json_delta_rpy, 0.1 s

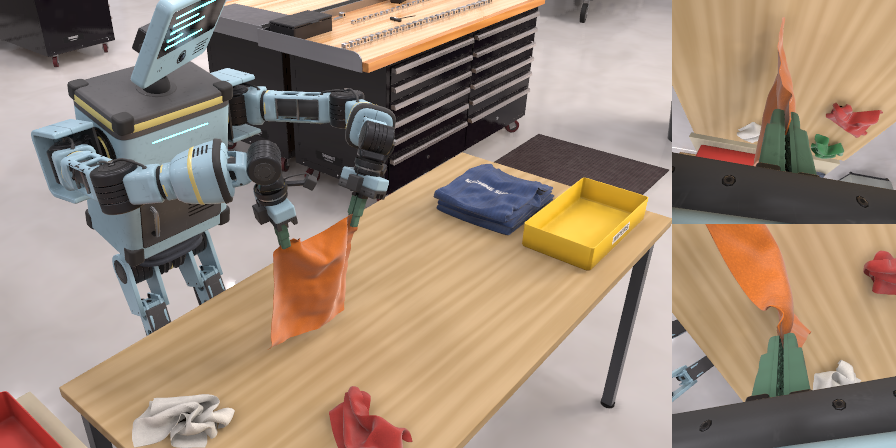R 563 -59 338, 0 18 -98, 95 -30 -6, 3. L 566 158 296, 1 -42 -91, 100 3 0, 2. Base. Camera 1553 -888 1138, -61 61 -51, 72 70 -2

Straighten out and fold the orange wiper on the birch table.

{"right": {"position": {"x": 3.0, "y": 1.1, "z": -4.8}, "rotation": {"roll": 1.0, "pitch": -0.8, "yaw": 3.9}, "grip": 0.05}, "left": {"position": {"x": 1.5, "y": 4.5, "z": 4.4}, "rotation": {"roll": 2.9, "pitch": 0.2, "yaw": 0.0}, "grip": 0.00}}
